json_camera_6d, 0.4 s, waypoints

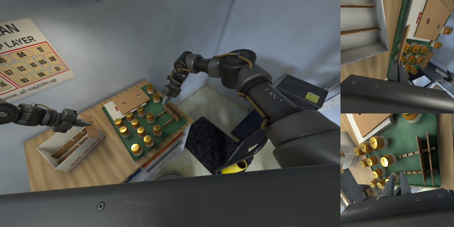R -33 -70 730, -43 69 58, 70 -14 70, 16. L -452 60 619, 46 26 85, 64 -76 -12, 2. Base. Head -5 55. Camera 731, 0 -57 -82
{"right": {"position": [-0.033, -0.070, 0.730], "rotation": [-0.564, -0.707, 0.428, 0.704, -0.141, 0.696], "gripper": 0.016}, "left": {"position": [-0.452, 0.060, 0.619], "rotation": [-0.607, -0.601, 0.519, 0.644, -0.755, -0.121], "gripper": 0.002}, "base": [0.000, 0.000, 0.000], "head": [-0.081, 0.959]}

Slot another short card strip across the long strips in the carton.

{"right": {"position": [-0.005, -0.060, 0.781], "rotation": [-0.635, -0.637, 0.437, 0.771, -0.490, 0.406], "gripper": 0.016}, "left": {"position": [-0.567, 0.105, 0.614], "rotation": [-0.705, -0.570, 0.422, 0.705, -0.629, 0.328], "gripper": 0.000}, "base": [0.000, 0.000, 0.000], "head": [-0.081, 0.959]}
